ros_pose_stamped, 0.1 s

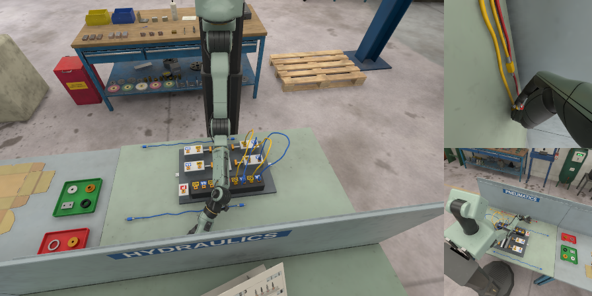R 819 -109 17, 10 -74 -67, 99 11 4, 0, tips 18 43 148, 21 69 150, 9 52 78, -14 50 70. Base. Camera 1076 63 1033, -62 -4 -79, -5 100 -1
pose: {position: {x: 0.8190, y: -0.1094, z: 0.0175}, orientation: {x: 0.616, y: 0.674, z: -0.260, w: 0.315}}
gripper: {position: 0.0000}
thumb: {thumb_x: 0.0185, thumb_y: 0.0428, thumb_z: 0.1478}
index: {index_x: 0.0215, index_y: 0.0692, index_z: 0.1500}
middle: {middle_x: 0.0085, middle_y: 0.0522, middle_z: 0.0779}
ring: {ring_x: -0.0136, ring_y: 0.0502, ring_z: 0.0695}
base: {forward: 0.0000, left: 0.0000, turn_left: 0.000}

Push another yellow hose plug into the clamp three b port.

pose: {position: {x: 0.8189, y: -0.1093, z: 0.0402}, orientation: {x: 0.619, y: 0.673, z: -0.261, w: 0.310}}
thumb: {thumb_x: 0.0255, thumb_y: 0.0788, thumb_z: 0.1308}
index: {index_x: 0.0294, index_y: 0.0332, index_z: 0.1310}
middle: {middle_x: 0.0085, middle_y: 0.0532, middle_z: 0.0759}
ring: {ring_x: -0.0136, ring_y: 0.0512, ring_z: 0.0675}
base: {forward: 0.0001, left: 0.0000, turn_left: 0.000}
